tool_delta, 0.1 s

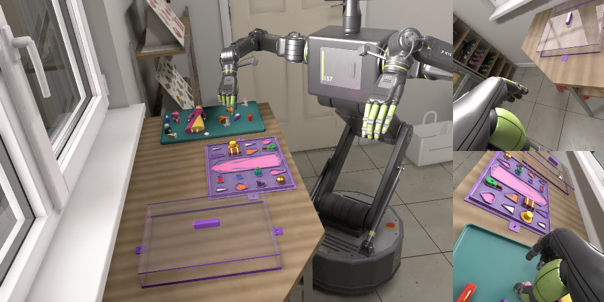R -42 682 1549, 0 100 -1, -19 -1 -98, 25, tips 15 19 124, 15 75 125, 6 43 74, -10 40 66, -22 39 59. L 348 520 987, 0 100 0, 65 0 76, 96, tips 15 12 123, 21 -106 124, 4 -106 125, -13 -107 122, -28 -104 102. Base. Camera 762, -5 49 87, 99 11 0

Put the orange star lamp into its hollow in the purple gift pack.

R480441500501500496499t500500500i500500500m500500500r500500500l500500500 L500500500500500500500 B500500500
